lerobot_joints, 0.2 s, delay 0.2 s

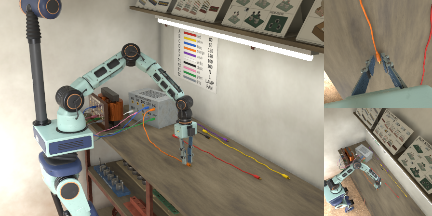R joints -6 58 -44 94 47 46 24, 522 -241 34, 1 -9 -100, 98 17 0, 24. Torso joints 423. Base. Camera -510 -1988 966, 43 84 -31, 89 -46 -1
{"j1.pos": -6.1, "j2.pos": 57.5, "j3.pos": -43.9, "j4.pos": 93.6, "j5.pos": 46.7, "j6.pos": 45.6, "j7.pos": 23.8, "grip.pos": 18, "t1.pos": 422.8, "forward.pos": 0.0, "left.pos": 0.0, "turn_left.pos": 0.0}

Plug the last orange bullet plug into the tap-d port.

{"j1.pos": -5.3, "j2.pos": 58.8, "j3.pos": -42.8, "j4.pos": 93.2, "j5.pos": 47.5, "j6.pos": 44.3, "j7.pos": 23.3, "grip.pos": 18, "t1.pos": 422.8, "forward.pos": 0.0, "left.pos": 0.0, "turn_left.pos": 0.0}
